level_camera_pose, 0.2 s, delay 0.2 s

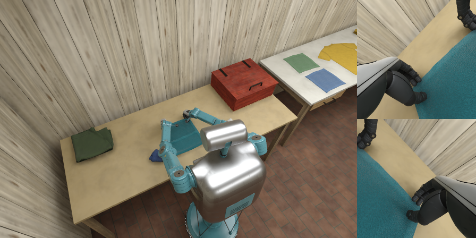R 15 1481 1164, -3 100 4, -50 -5 87, 23, tips 15 28 123, 21 67 125, 4 66 125. L -167 1481 1077, -2 100 6, 37 6 -93, 27, tips 15 -26 124, 21 -68 126, 4 -68 126. Base. Camera 2299, -3 78 62, 100 4 0
R504870541497600504450495587023t500500500i500500500m500500500 L458870519498600506537506407027t500500500i500500500m500500500 B500500500

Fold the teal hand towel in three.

R504871541497600504450495587013t500506499i500495500m500496500 L458871519498600506537506407027
